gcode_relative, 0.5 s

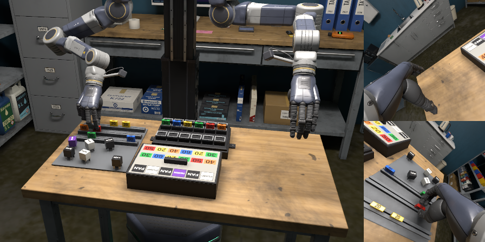R 410 -210 931, 0 0 -100, 100 3 0, 15, tips 15 31 125, 24 60 126, 7 61 126, -10 40 66, -21 39 60. L 548 455 1071, 0 -1 -100, -100 -1 0, 96, tips 15 12 123, 21 -106 124, 4 -106 125, -13 -107 122, -28 -104 102. Base. Camera 1526 317 1566, -87 -16 -46, -19 98 0

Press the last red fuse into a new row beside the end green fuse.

T1 G91 G1 X0.1 Y0.3 Z-8.3 A0.0 B0.0 C0.0 S0.0
T1 M100 (thumb) 0.5 9.4 -2.2
T1 M100 (index) -0.5 -7.3 -1.4
T1 M100 (middle) -0.4 -6.2 -1.6
T1 M100 (little) -0.1 0.5 -1.0
